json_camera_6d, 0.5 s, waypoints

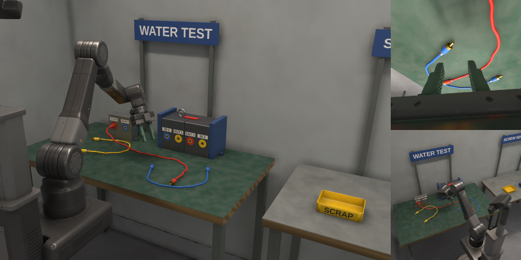R -223 39 1714, 27 96 0, 74 -20 65, 38. Base. Camera 712, 2 -95 -32
{"arm": {"position": [-0.223, 0.039, 1.714], "rotation": [-0.623, 0.172, 0.763, 0.735, -0.204, 0.646], "gripper": 0.038}, "base": [0.000, 0.000, 0.000]}

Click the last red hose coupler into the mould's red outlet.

{"arm": {"position": [-0.147, 0.085, 1.625], "rotation": [-0.116, 0.113, 0.987, 0.993, -0.018, 0.119], "gripper": 0.038}, "base": [0.000, 0.000, 0.000]}
